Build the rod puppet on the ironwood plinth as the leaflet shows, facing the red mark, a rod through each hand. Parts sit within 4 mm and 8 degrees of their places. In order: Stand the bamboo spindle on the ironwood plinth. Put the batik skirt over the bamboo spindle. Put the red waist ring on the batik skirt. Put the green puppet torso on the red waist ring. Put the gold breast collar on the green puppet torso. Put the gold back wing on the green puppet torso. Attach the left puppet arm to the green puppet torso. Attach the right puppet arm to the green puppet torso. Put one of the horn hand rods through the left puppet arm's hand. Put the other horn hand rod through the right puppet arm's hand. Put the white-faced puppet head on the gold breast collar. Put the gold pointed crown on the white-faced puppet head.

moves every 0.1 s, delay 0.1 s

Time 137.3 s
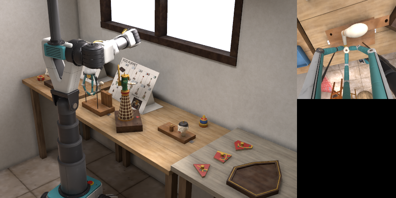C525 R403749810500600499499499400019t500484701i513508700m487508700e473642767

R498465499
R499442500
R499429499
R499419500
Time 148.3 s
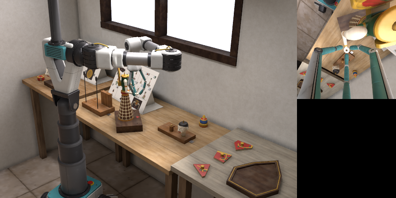C525 R482716737507600498558497581029t500478701i517510700m483511700e526641665

Rt500501499
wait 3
R498484499t500497500i504502500m497501500
R498466499
R499445500m497501500
R498432500t500499500
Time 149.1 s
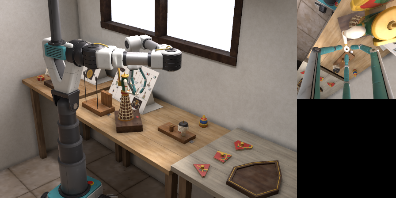C525 R482712737507600499558497581034t500477700i520512700m480511700e526639664

R498423500
R497420501e499474507
R491422506e499469518
R482427514e501468530
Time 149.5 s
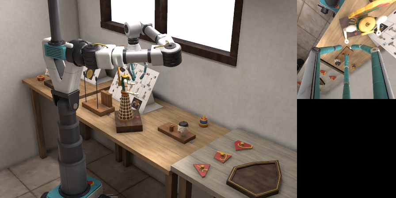C525 R482689737507600499558497581036t500476700i521512700m479512700e526633666

R467446528500499500500e499469552
R454467541500499501500e496472567
R445488549e492477576
R440501552500499501500e487482578
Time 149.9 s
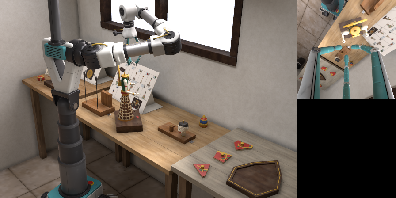C525 R474669744506600499558497582036t500476700i521512700m479512700e525621682

R439508553e482486577
R439510553501499502500e477490574
R440511552501499502500e473493570
R440511552501499502500e469495567
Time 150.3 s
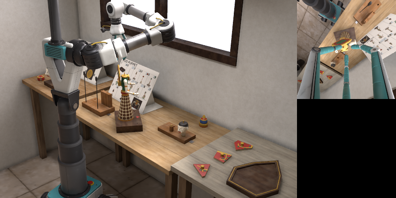C525 R454670762506600499557498582036t500476700i521512700m479512700e518615711

R440511552501499502500e464497565
R440511552e461499562
R440511553502499502500e458499557
R440511553
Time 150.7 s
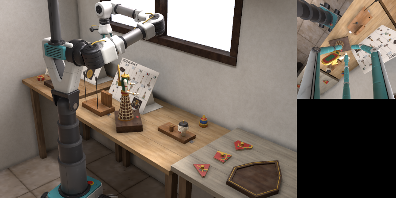C525 R434674779504600498556499583036t500476700i521512700m479512700e505613734

R439511552502498502500
R440511552
R440512552
R441515552501499501500
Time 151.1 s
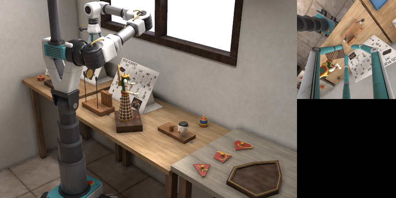C525 R414678797502600499555500583036t500476700i521512700m479512700e488613753

R445525547501499502500
R453537541
R467546529
R480548518
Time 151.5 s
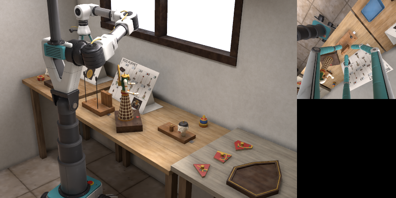C525 R395686813501600499554501584036t500476700i521512700m479512700e469618766

R490542508
R496532502
R498519499
hold
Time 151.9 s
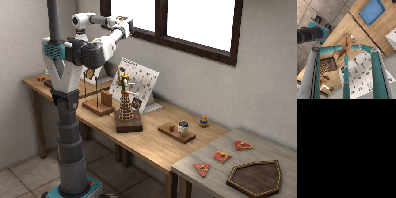C525 R390701818500600499554500584036t500476700i521512700m479512700e465626769

R499501499501500500500
hold
R499499500
hold
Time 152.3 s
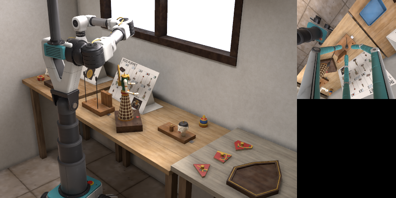C525 R390703817500600500554500584036t500476700i521512700m479512700e465627769

hold
R501509500t500502499i497498499m503498499
R502518500t500507498i491495497m509495497
R502526500t500502500i497498499m503499499e502513501
R501528500t500505499i494496498m507497498e501511501
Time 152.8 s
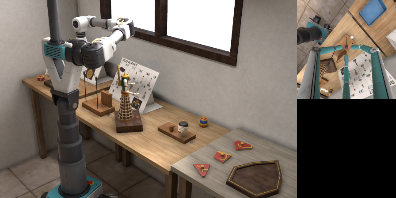C525 R391706818500600500554500584025t500480698i516509698m484509698e466630770

R499524500t500497502i504502502m496503502e499511502
R498519500t500498501
R498511500
Rt500499500
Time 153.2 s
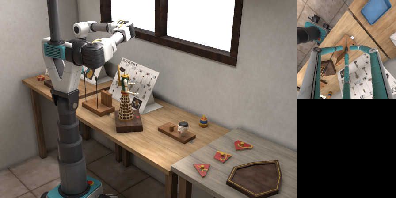C525 R391714818500600500554500584029t500479700i518510699m483511699e465632770

Rm499500500
hold
hold
Rt500509500i490495500m509495500
hold
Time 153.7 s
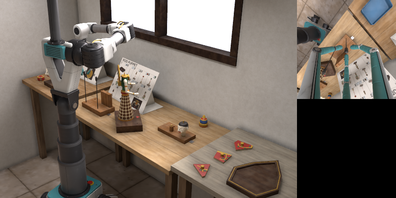C525 R391715818500600500554500584031t500478700i519511700m481511700e465633770

Rt500510500i490495500m510494500
Rt500506500
Rt500506500i497498500m505497500
Rt500509498i495496498m507496498
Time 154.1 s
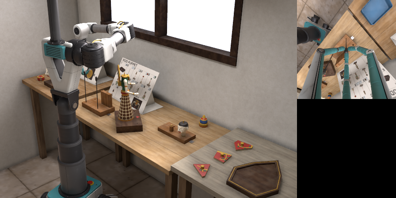C525 R391715818500600500554500584011t500488700i510506700m490506700e465633770

R499500499t500511497i493494497m509494497
Rt500513496i491492496m511491495
Rt500514495i489491495m513489494
Rt500514494i488490494m513488493
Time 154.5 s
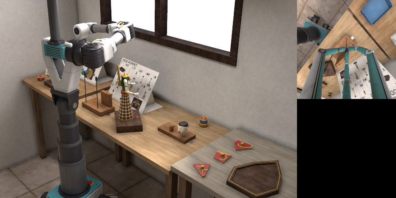C525 R391715818500600500554500584009t500490700i510506701m490507701e465633770

Rt500515494i487490494m514486493
hold
hold
R499488500
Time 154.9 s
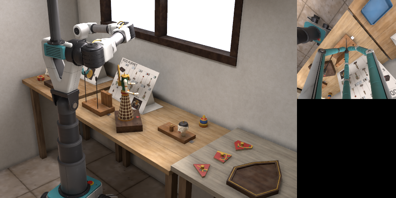C525 R391715818500600500554500584009t500490700i510505700m490506700e465633770

R499476500
R499463500
R498458499
R498457499
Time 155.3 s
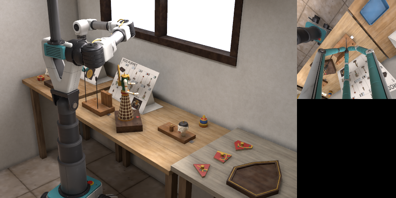C525 R391708818500600500554500584009t500490700i510505700m490506700e466630770

R498460499
R499468499
R499476499
R499486500
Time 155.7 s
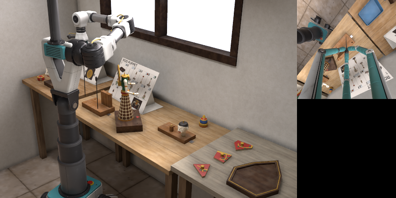C525 R391695818500600501554500584009t500490700i510505700m490506700e465623769

R499493500
hold
hold
hold
R510493494500498500500
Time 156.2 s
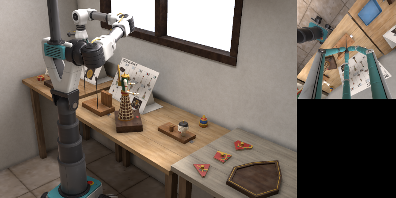C525 R391693818500600500554500584009t500490700i510505700m490506700e465622768

R523486489500495500500
R541477481501493500500
R552471476501491499500
R559467473501490499500
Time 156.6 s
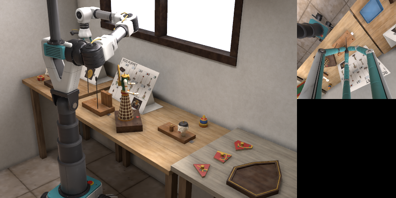C525 R400688815500600501549499587009t500490700i510505700m490506700e471620765

R561466472500489499500
R561466472500489499500e548487458
R561466471499489499500
R561465472499489499500
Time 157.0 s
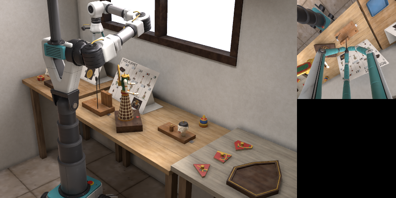C525 R421677806500600503538497592009t500490700i510505700m490506700e489616753

R560465472499489499500
R561466472500489498500
R560466472500489498500e533488448
R560466472500489498500e528482445
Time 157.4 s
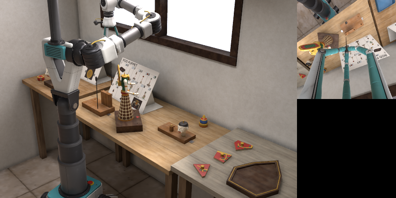C525 R442666797501600503526497596009t500491700i510505700m490506700e503613738

R560465472500489499500e525484445
R559466472500490499500
R558467474500490499500e519493451
R552473476500491499500e514491455
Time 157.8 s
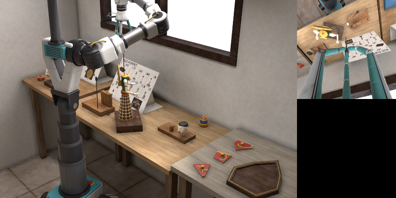C525 R465654787501600504512496599009t500491700i510505700m490506700e514608716

R543480480499492498500e510492462
R529494486
R516505492499497499500
R506508497
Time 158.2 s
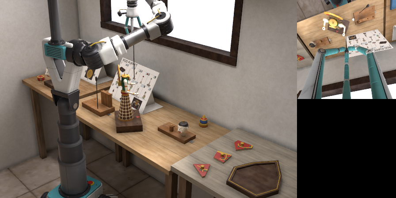C525 R477649782502600504505496600009t500491700i510505700m490506700e516606707

hold
R498501500
hold
hold
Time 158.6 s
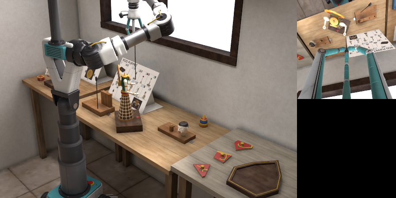C525 R479652782502600503505497600009t500491700i510505700m490506700e517607706

hold
R492500493501500499500
R486502486501500498500
R483504484
R486505486500500498500
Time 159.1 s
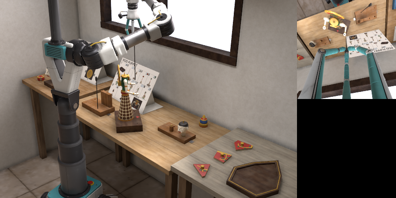C525 R477652780503600504505496600009t500491700i510505700m490506700e517607705

R491504492
R495502497
hold
hold
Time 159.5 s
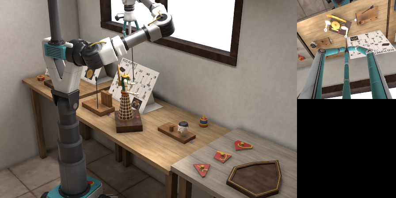C525 R474654777505600504504496600009t500491700i510505700m490506700e518607704

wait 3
R498500499
R498502499
R498503499
R499503499
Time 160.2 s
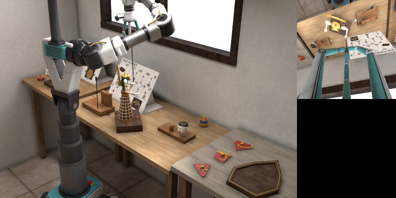C525 R474654776504600504504496600009t500491700i510505700m490506700e518608704

R499503499
hold
R498502500
R498502500
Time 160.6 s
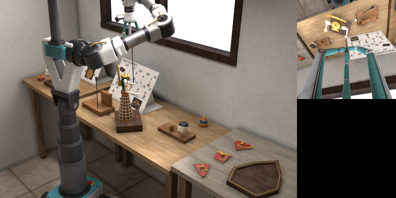C525 R474655776504600504504496600009t500491700i510505700m490506700e518608704

R498502500
R498503500
R498503499
R498502499501500500500
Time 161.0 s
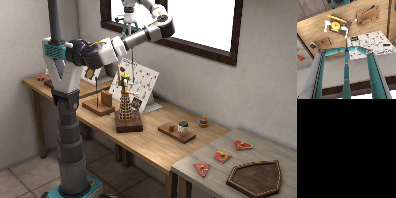C525 R474657776504600504504496600009t500491700i510505700m490506700e519609704

hold
hold
hold
hold
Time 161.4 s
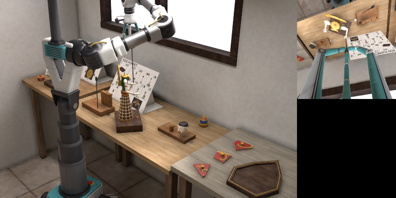C525 R474657776504600505504495600009t500491700i510505700m490506700e519609703

R499513500
R499528500
R500543500e507518494
R500549500
R499552500
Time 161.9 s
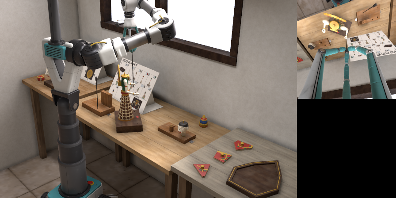C525 R474665776504600504504495600009t500491700i510505700m490506700e520613703

R499554499
R499554499
R500554499
R499551499e505520495
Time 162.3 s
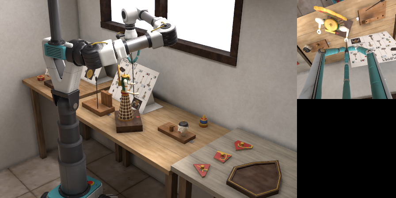C525 R475683776504600504505495600009t500491700i510505700m490506700e522620702

R499548500
R499539500
R499529500
R499517499
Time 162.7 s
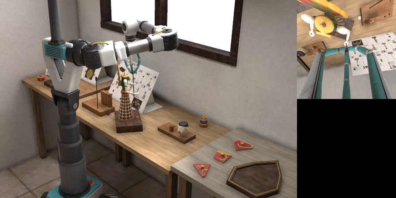C525 R475700776504600504504495600009t500491700i510505700m490506700e524627702

hold
hold
hold
hold
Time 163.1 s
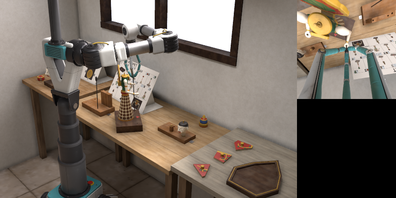C525 R475704776504600505504495600009t500491700i510505700m490506700e524629702

R499500500
R499502500
R499503500
R498503500
R498503500
R498504500
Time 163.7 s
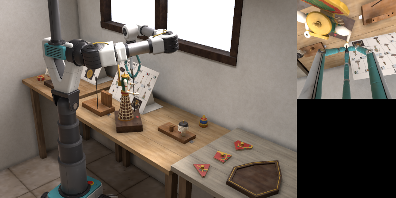C525 R475705776504600505505495600009t500491700i510505700m490506700e524629702

R498506500
R499499500
hold
R499496500t500494502i500503500m500504500
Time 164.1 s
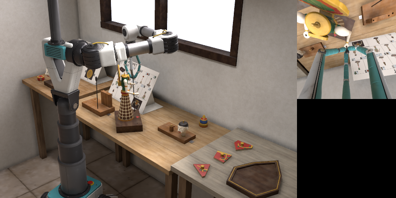C525 R475706776504600505504495600000t500497697i507502699m492500699e524630702

Ri500502501
hold
hold
hold
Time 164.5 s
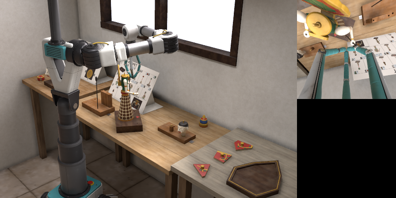C525 R475705776504600505504495600004t500492699i507504700m492504699e524630702

R498486500
R498474500
R497462500
R497459499
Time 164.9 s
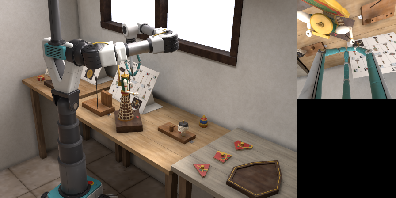C525 R475701776504600505504495600004t500492699i507504700m492504699e524628702

R497458499
R498458500
R497457500e497481497
R497457500
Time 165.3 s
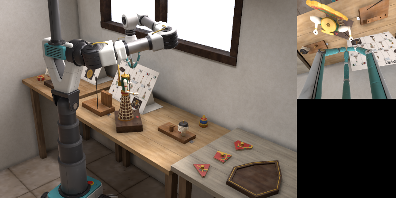C525 R475687776504600505504495600004t500492699i507504700m492504699e523623702

R497457500
R497457499
R497458499
R497457500
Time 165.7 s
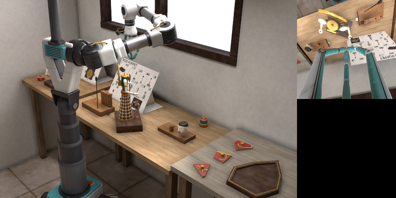C525 R474673776504600505504495600004t500492699i507504700m492504699e521617702

R497458500
R498457500e494482500
R500460501e494482499
R504464501
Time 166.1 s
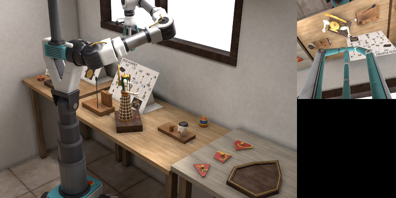C525 R474657777504600505504495600004t500492699i507504700m492504699e519609703

R510475503
R514487505
R512495505
hold
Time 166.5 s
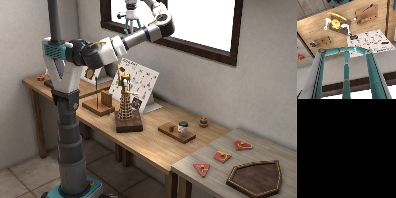C525 R478651778504600505504495600004t500492699i507504700m492504699e518607703

hold
hold
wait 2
R499499498501500499500
R500499497
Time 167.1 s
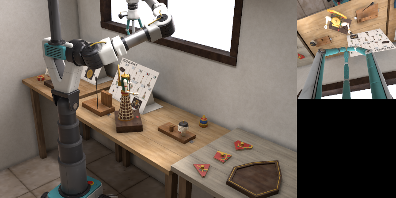C525 R479651778504600505504495600004t500492699i507504700m492504699e518607703

R500499497502500499500
hold
hold
R498499499
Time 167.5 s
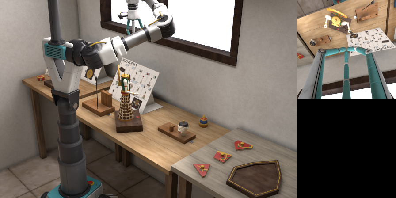C525 R480651778505600506504493600004t500492699i507504700m492504699e519608701

hold
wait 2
R495511505496499500500t500497500i503502499m498502500
R491523511493498500500t500491500i508505499m493505500
R487536517489497501500t500487500i512507500m489507500
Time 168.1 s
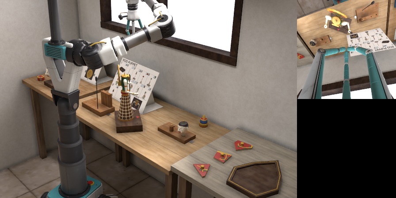C525 R479653778505600505504495600007t500490699i509505699m491505699e519608702

R485543520487497501500
R483546520486497501500e491514539
R483547520486496501500e489515540
R483547519487496502500
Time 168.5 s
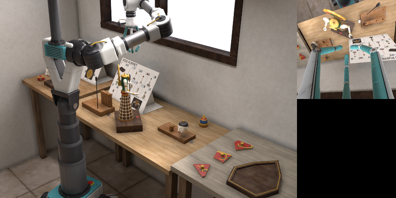C525 R474668783504599490500510599031t500478699i519511700m481511699e516612714

R485547517488496502500
R487547513489497502500
R490545509491498501500
R492542503494498501500
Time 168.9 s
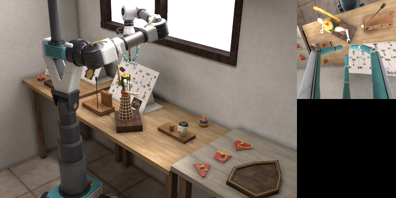C525 R470683788503597475496525597032t500478699i519511700m481511699e512618727

R494539498497499500500
R496532495
R498525494499500500500e504510497
R499514496
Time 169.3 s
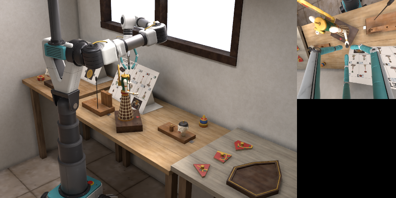C525 R469697787503596471495529595032t500478699i519511700m481511699e511626731

R499506498500500500500
hold
hold
hold
